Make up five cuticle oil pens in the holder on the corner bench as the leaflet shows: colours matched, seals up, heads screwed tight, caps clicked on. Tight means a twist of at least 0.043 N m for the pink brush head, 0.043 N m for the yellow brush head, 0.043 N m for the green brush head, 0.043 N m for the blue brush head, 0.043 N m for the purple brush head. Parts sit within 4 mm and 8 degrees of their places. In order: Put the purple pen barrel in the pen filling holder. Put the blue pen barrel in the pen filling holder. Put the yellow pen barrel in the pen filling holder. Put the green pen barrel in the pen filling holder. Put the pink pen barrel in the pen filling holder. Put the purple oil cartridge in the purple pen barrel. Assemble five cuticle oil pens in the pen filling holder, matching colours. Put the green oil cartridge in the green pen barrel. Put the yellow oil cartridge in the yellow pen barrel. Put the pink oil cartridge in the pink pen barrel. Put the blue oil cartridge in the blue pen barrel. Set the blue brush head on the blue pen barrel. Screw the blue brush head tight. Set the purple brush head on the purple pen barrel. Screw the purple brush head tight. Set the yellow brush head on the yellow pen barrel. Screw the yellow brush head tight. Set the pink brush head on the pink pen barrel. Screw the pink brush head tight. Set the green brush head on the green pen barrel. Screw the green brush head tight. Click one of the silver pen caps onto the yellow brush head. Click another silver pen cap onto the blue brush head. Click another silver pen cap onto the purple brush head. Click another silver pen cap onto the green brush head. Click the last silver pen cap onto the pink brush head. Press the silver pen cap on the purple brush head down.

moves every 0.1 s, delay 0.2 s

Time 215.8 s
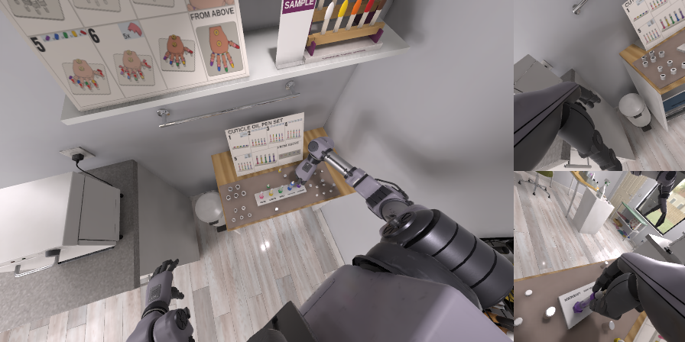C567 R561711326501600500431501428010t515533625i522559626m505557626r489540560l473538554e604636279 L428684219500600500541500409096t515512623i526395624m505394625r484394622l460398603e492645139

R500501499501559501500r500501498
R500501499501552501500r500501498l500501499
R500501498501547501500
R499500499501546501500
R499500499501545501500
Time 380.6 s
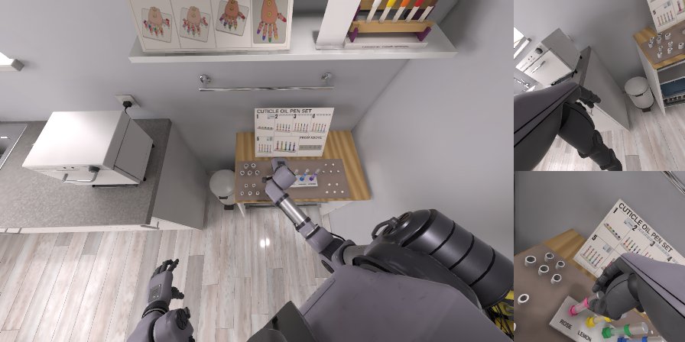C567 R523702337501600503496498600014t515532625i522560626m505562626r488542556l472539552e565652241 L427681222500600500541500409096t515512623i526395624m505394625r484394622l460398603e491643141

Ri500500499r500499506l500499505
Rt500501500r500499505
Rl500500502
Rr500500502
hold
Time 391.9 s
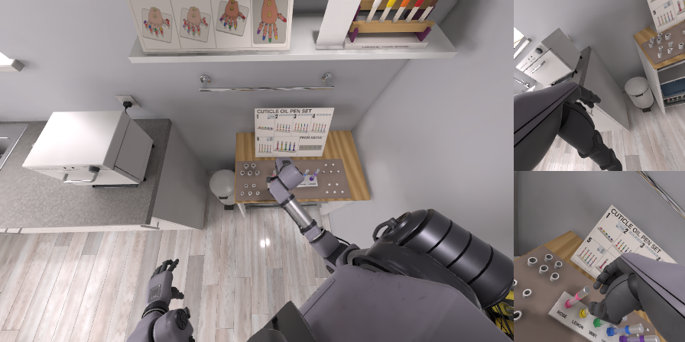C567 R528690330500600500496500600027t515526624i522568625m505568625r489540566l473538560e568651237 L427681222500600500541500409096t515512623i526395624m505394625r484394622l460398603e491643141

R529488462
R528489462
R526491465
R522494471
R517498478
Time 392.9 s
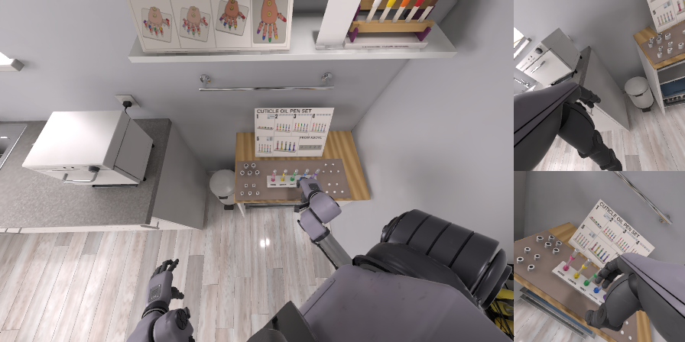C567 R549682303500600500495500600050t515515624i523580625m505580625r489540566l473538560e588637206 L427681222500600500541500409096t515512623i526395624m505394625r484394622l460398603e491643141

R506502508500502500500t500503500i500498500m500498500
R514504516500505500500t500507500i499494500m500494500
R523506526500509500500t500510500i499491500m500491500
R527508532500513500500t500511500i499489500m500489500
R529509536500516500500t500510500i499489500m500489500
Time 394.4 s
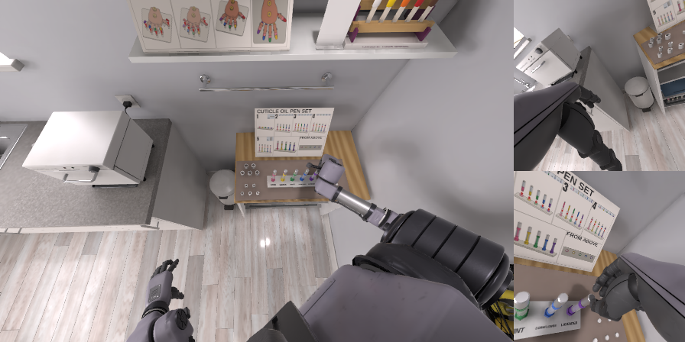C567 R579694338500600500548500588006t515538623i521558624m505559624r489540565l473538559e618631253 L427681222500600500541500409096t515512623i526395624m505394625r484394622l460398603e491643141

Rm500501501
R500501500
R500505500
R500508500
R499506500
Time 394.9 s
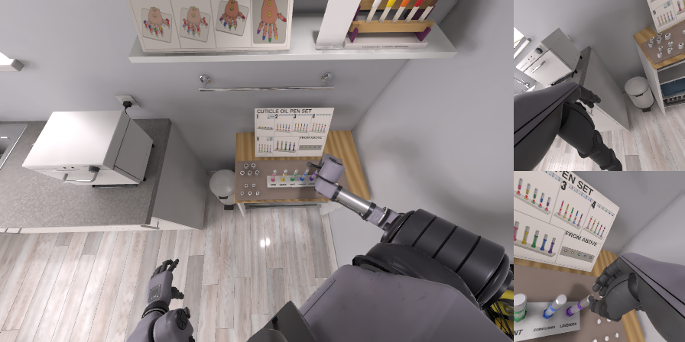C567 R579694338500600500548500588014t515532624i522561626m505561626r489540566l473538560e618631253 L427681222500600500541500409096t515512623i526395624m505394625r484394622l460398603e491643141

hold
hold
hold
Rt500503500i500495500m500496500
Rt500505500m500495500
hold
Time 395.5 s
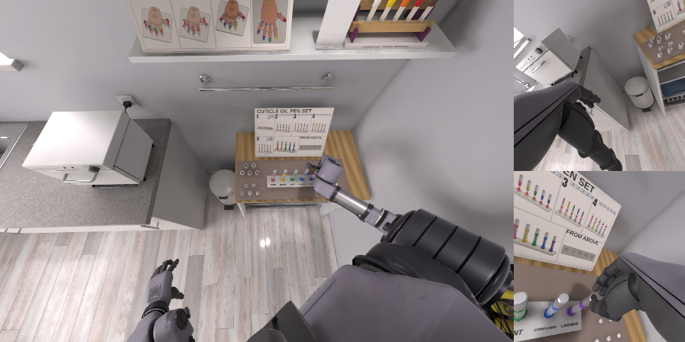C567 R579696338500600500548500588014t515532624i522561626m505561626r489540566l473538560e617632253 L427681222500600500541500409096t515512623i526395624m505394625r484394622l460398603e491643141

Rt500504499i500497499m500498499l500500499
Rt501510497i500494498m500495498r500500498l500500498
Rt500499500i500500499m500499500r500499500l500499500
Rt500502499i500499499m500498499r500500499l500499500
Rt500496502i500503501m500502501r500500501l500500501
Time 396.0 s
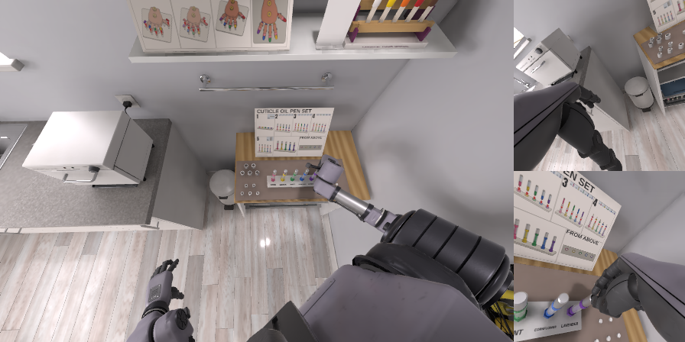C567 R579696338500600500548500588000t515541623i521553625m505554624r489540565l473538559e617632253 L427681222500600500541500409096t515512623i526395624m505394625r484394622l460398603e491643141

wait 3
R500503500
R501505500
R501506499
R501505498
R500506498
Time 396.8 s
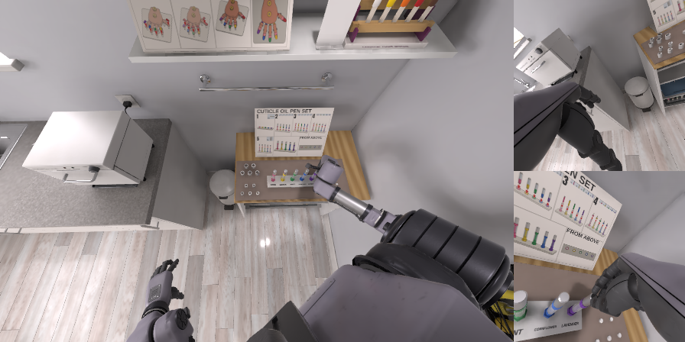C567 R579697338500600500548500588004t515537625i521557625m505556625r489540566l473538560e616633252 L427681222500600500541500409096t515512623i526395624m505394625r484394622l460398603e491643141

R501508497
R501510496
R502511495
R501511495i500499500
Rt500501499
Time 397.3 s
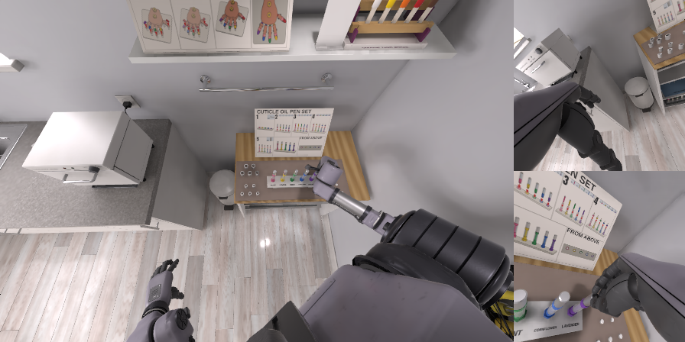C567 R577702340500600501548499588004t515537625i521557625m505556625r489540566l473538560e614637253 L426686224500600500540500409096t515512623i526395624m505394625r484394622l460398603e489647144

hold
R502511495
R502510496
R501504497t501505499i500498499m500498499r500500499l500500499
R500499499t501507498i500497499m500497499r500500497l500500498
R500496500l500500497
R500495501r500500497
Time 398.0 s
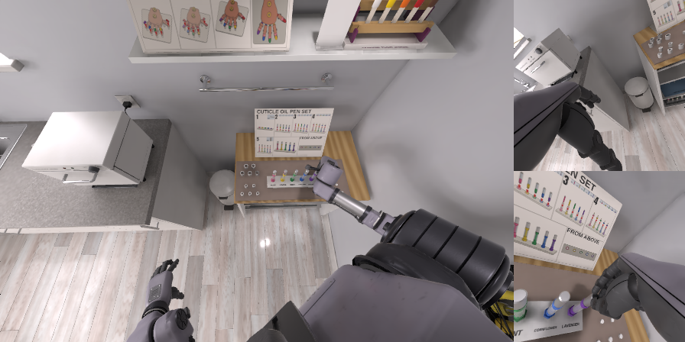C567 R577702340500600500548500588005t515536624i521556625m505556625r489540566l473538559e614637253 L425686224500600500540500409096t515512623i526395624m505394625r484394622l460398603e489647144

R500496501r500501498l500500498
Rt500496502i500502501m500503501r500500503l500500503
hold
L500500500
Ri500501500
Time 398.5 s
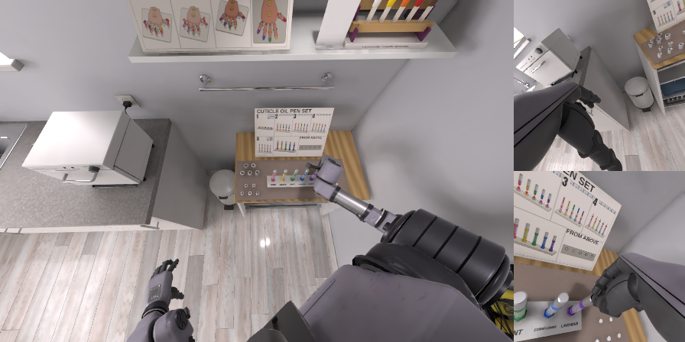C567 R579696338500600500548500588000t515541623i521554625m505553624r489541562l473538557e616632252 L427681222500600500541500409096t515512623i526395624m505394625r484394622l460398603e491643141

hold
hold
Rt500497500i500504500m500504500
Rt500493500i501507500m500507500
Rt500490500i501510500m500510500
Rt500491500i501508500m500508500
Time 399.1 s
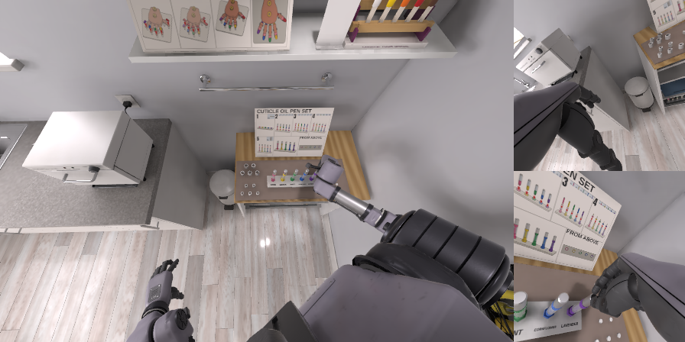C567 R579696338500600500548500588005t515537624i521557625m505557625r489540566l473538560e616632252 L427681222500600500541500409096t515512623i526395624m505394625r484394622l460398603e491643141

hold
hold
hold
hold
hold
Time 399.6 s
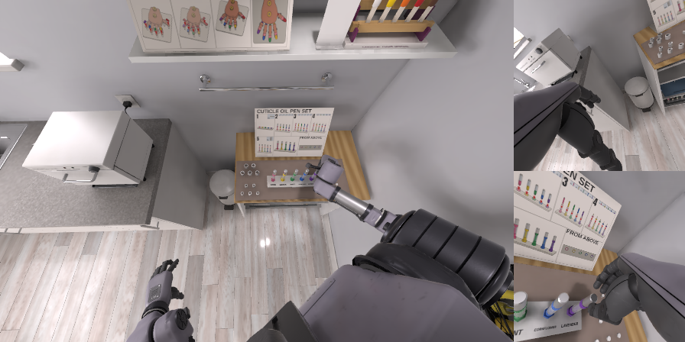C567 R579696338500600500548500588026t515526624i522567625m505567625r489540566l473538560e616632252 L427681222500600500541500409096t515512623i526395624m505394625r484394622l460398603e491643141

hold
R500505500
R500510499
R500513499
R501511500
R500507500
hold
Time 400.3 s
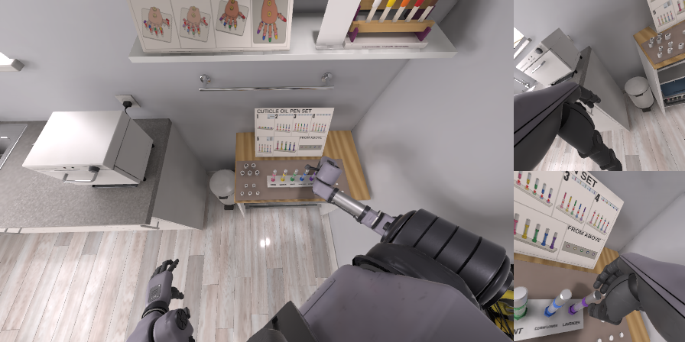C567 R579700338500600500548500588026t515526624i522567625m505567625r489540566l473538560e614634251 L427681222500600500541500409096t515512623i526395624m505394625r484394622l460398603e491643141

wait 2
Rt500504500i500497500m500497500
Rt500505500i500496500m500495500
Rt500505500i500496500
Rt500504500i500496500m500495500
Rt500504500i500496500m500495500
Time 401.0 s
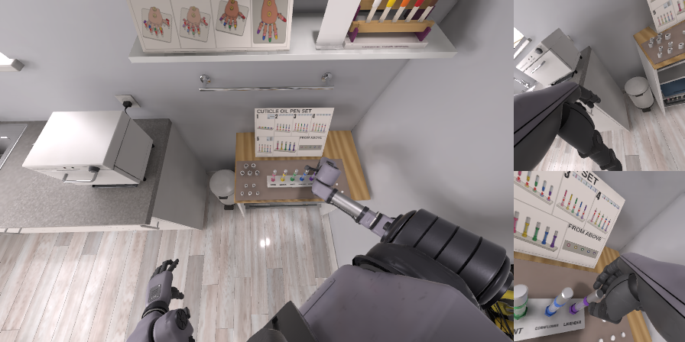C567 R579702338500600500548500588021t515529624i522565625m505565625r489540566l473538560e613635251 L427681222500600500541500409096t515512623i526395624m505394625r484394622l460398603e491643141

Rt500504500i500496500m500495500
Rt500504500i500495500m500495500
Rt500501500i500499500m500499500
Rt501507498i500498499m500498499r500500499l500500499
Rt501513495i500496498m500496497r500500497l500500497
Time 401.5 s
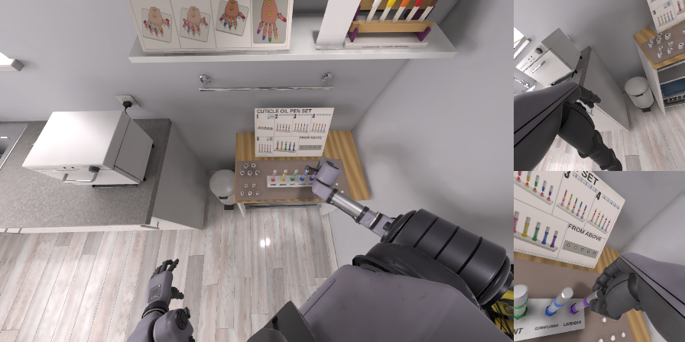C567 R579701338500600500548500588011t515533625i522560626m505558626r489540566l473538560e613635251 L427681222500600500541500409096t515512623i526395624m505394625r484394622l460398603e491643141

Rt501515495i499493498m500494497
Rm500494497r500500497l500500497
Ri499491497m500493497r500500497l500500498
Rl500500498
Rr500500497l500500498
